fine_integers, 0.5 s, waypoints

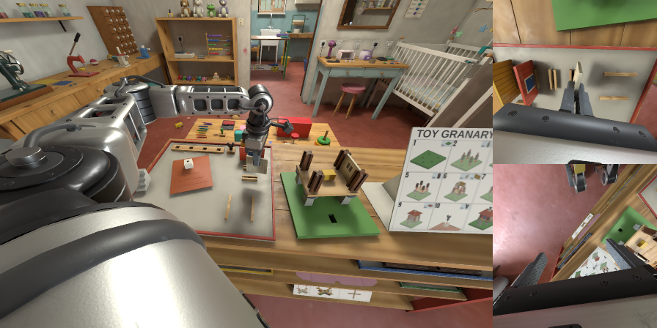R 343 -212 385, 0 0 -100, 0 100 0, 110. L 427 316 108, 1 -1 -100, -90 -44 0, 5. Base. Head 43 43. Camera 100 57 482, 53 50 -68, 69 -73 0
34305,-21159,38520,2,31413,-6,11000,42685,31575,10815,26651,-16549,238,504,0,0,0,7557,7496

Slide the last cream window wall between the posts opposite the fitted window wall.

34325,-21182,38505,1,31415,0,11000,46488,23266,18448,19410,-24136,471,4,-13,-8,0,7546,7496
